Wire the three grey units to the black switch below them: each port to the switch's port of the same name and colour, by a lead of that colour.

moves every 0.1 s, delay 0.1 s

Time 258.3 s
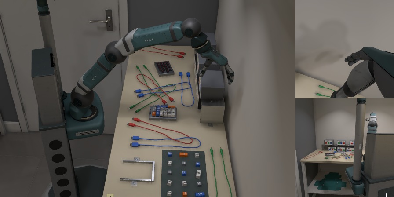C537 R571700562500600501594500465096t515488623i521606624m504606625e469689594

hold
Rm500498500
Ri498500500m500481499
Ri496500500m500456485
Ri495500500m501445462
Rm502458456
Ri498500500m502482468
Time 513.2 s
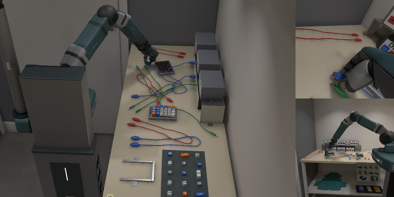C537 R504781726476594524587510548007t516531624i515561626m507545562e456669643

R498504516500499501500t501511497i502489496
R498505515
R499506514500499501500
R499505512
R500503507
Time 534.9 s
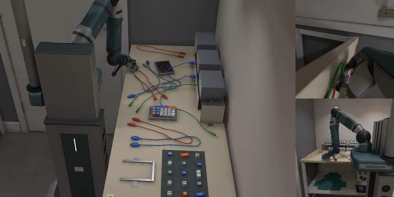C537 R487787722577562516480500598001t518534607i519555609m507544564e456663686

Rt500507496i502490494m500500501
R501501500t501512493i503486491
R501496500t501515492i504483489
R500489500m500501499
R500481500t501513493i503485490m500501498
R500478500t500509496i502490494
R500479500t500507496i502492495
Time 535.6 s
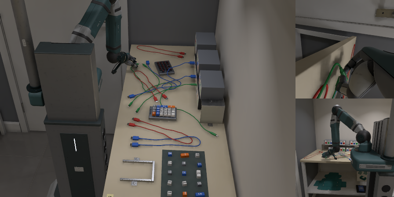C537 R488782722577562516480500598001t518534607i519554609m507545563e454659684

R500484499
R500491500
R500497500
hold
hold
R505493496499501500500
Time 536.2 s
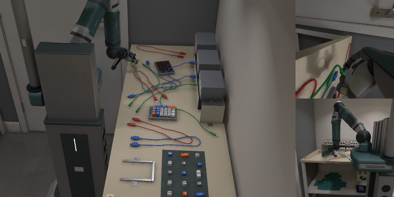C537 R488777722577562516480500598000t517534606i521554609m507545563e451653679

R510486492497503501500
R517478487495505502500
R522473483494506503500t502507497
R530474481492508504500i500490494
R538479480491509505500
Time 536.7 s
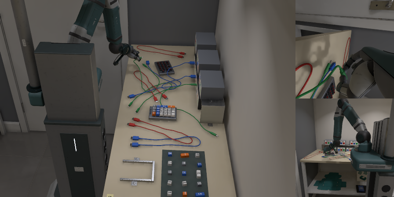C537 R494769717576564508485506599000t518534607i521554609m507545563e448645669

R544487481490509506500t502508496
R547494482490509506500t502510495i501488493
R549497483490509507500t502512494i502487492
R549499484491508507500t502513493i502486491
R549505487491507507500t501514492i503485490
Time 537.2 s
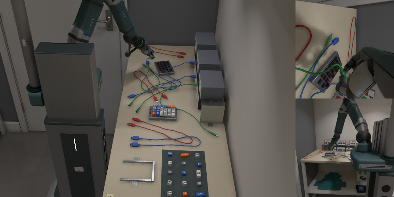C537 R514763707568572485499521598001t519534607i519554609m507545563e449640658

R548513492492506507500t501515491
R546520498493504507500i503485489
R543524502494503506500
R542526504495503505500
R542527504496502504500
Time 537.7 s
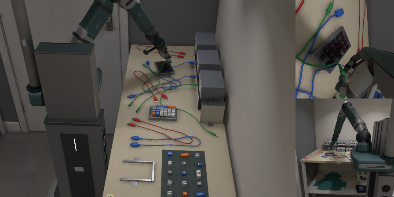C537 R538770703557577470504534594001t519534607i519553609m507545563e464650661

R541524503497502503500
R538520501498503502500
R531514500499503501500
R523509500500502500500
R512504500
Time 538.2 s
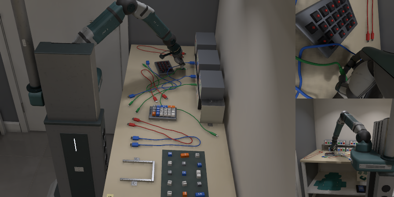C537 R557782704550578463506539592001t519534607i519553609m507545563e478666665

Rt500511494i502488492
Rt500507497i501492495
hold
R500500500
R502500500497498502500t500507496
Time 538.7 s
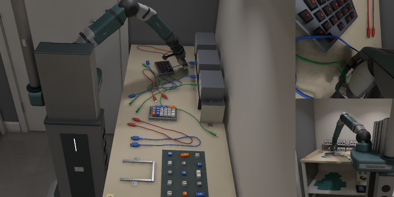C537 R561783704550578463507539592001t519534607i519554609m507545563e479668666

R504500500494496505500
R505500500493495507500
R505499500493495507500
R506500500494496506500
R507500500496497505500
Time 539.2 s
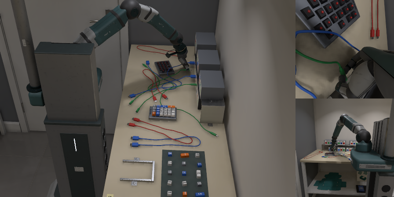C537 R562783704546579459498547588001t519534607i519554609m507545563e481672666

R505500500
R502499500499499501500
hold
hold
R502501500501499498500
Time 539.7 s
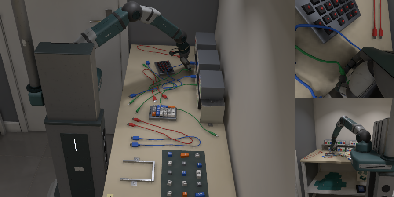C537 R564783704544579457493551586001t519534607i519554609m507545563e483675667

R503501500502499496500
R504500500
R504500500
R504500500
R503500500500500500500
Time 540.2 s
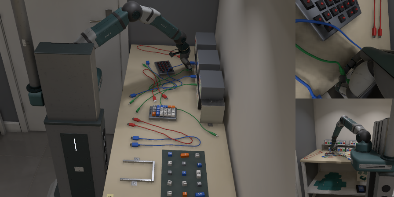C537 R566783704547578458494550586001t519534607i519554609m507545563e483675667

R503500500
R504500500
hold
hold
Rt499509495i502490494
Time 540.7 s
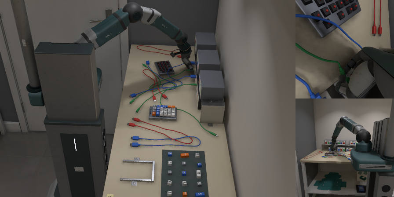C537 R567783704547578458494550586001t520534607i519554609m507545563e484676667

Rt499510495i502489493
Rt500513493i503486491
Rt500520488i503481485
Rt501523485i504478482
R503499500
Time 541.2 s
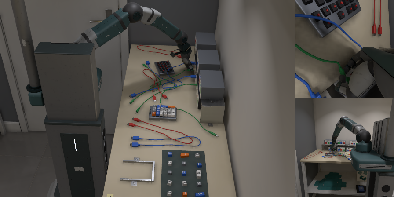C537 R567783704547578458494550586001t520534607i519553609m507545563e484676667

R504498500500501500500
R506497499
R507497499
R507498498
R507497498
